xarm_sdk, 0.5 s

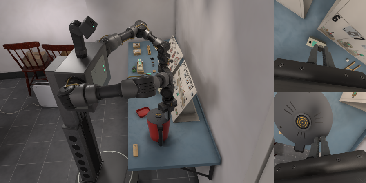R 537 -19 200, 1 -1 -100, 73 68 0, 8. L 459 503 123, 0 0 -100, 58 -82 0, 16. Base. Camera 623 -1080 1219, -19 77 -61, 98 19 -7
right.set_servo_cartesian([536.8, -18.9, 199.8, 179.9, 0.5, 133.1])
right.set_gripper_position(58)
left.set_servo_cartesian([459.3, 502.9, 122.5, 180.0, -0.1, 35.1])
left.set_gripper_position(121)
base.move(0.0, 0.0, 0.0)

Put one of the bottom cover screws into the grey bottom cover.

right.set_servo_cartesian([537.7, -18.1, 198.4, 180.0, 0.6, 133.1])
right.set_gripper_position(38)
left.set_servo_cartesian([459.3, 502.8, 122.6, 180.0, -0.1, 35.1])
left.set_gripper_position(68)
